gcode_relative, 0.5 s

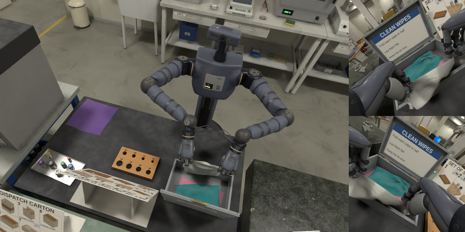R 657 -47 946, 8 15 -98, 100 1 8, 0, tips 12 43 120, 22 49 125, 5 55 123, -12 45 119, -28 49 109. L 666 113 944, 6 -17 -98, -99 14 -8, 0, tips 17 -33 123, 21 -48 125, 4 -46 125, -12 -47 122, -28 -49 109. Base. Camera 1237 -67 2005, -63 -9 -77, -22 97 6

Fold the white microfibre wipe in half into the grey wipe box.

T1 G91 G1 X31.7 Y-1.7 Z-21.7 A0.2 B-1.2 C0.0 S0.0
T2 G91 G1 X31.9 Y-1.9 Z-20.4 A-0.3 B-1.0 C0.5 S0.0
